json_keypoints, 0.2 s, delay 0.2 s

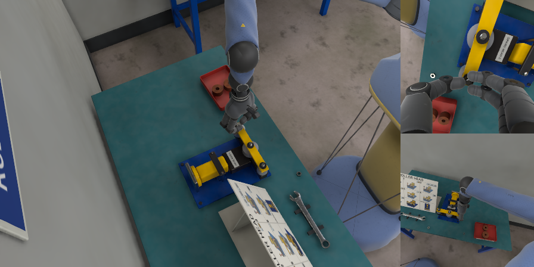R 625 -245 118, 0 0 -100, 96 30 0, 3, tips 0 -15 158, 15 9 160, -15 12 161. Base. Camera 909 352 1182, -11 -50 -86, -93 35 -8
{"arm": {"points": [624.6, -245.0, 238.1, 613.7, -247.9, 118.1, 635.6, -241.1, 118.1], "thumb": [0.0, -15.0, 158.5], "index": [15.2, 9.4, 159.7], "middle": [-15.2, 11.5, 160.7]}, "base": [0.0, 0.0, 0.000]}

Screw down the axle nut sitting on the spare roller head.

{"arm": {"points": [625.2, -243.7, 237.6, 612.8, -242.2, 117.6, 637.2, -244.1, 117.6], "thumb": [0.0, -16.6, 158.6], "index": [15.2, 10.9, 159.8], "middle": [-15.2, 13.0, 160.7]}}
